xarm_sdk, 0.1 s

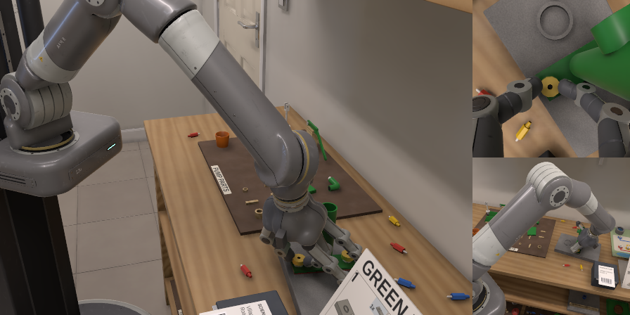R 660 -27 60, 4 34 -94, 99 -11 1, 17, tips 0 -23 175, 30 115 165, 0 18 176, -30 115 166. Camera 818 -793 675, -31 83 -46, 94 35 0
arm.set_servo_cartesian([659.7, -26.9, 60.0, 179.6, -20.3, 83.6])
arm.set_gripper_position(97)
arm.move_thumb(0.0, -22.8, 174.9)
arm.move_index(30.3, 114.7, 164.7)
arm.move_middle(0.0, 17.8, 176.2)
arm.move_ring(-30.3, 114.5, 165.6)

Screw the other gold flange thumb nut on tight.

arm.set_servo_cartesian([659.1, -26.7, 59.9, 179.6, -20.3, 68.9])
arm.set_gripper_position(17)
arm.move_thumb(0.0, -12.3, 170.8)
arm.move_index(30.3, 106.6, 169.7)
arm.move_middle(0.0, 0.9, 169.8)
arm.move_ring(-30.3, 107.2, 170.5)
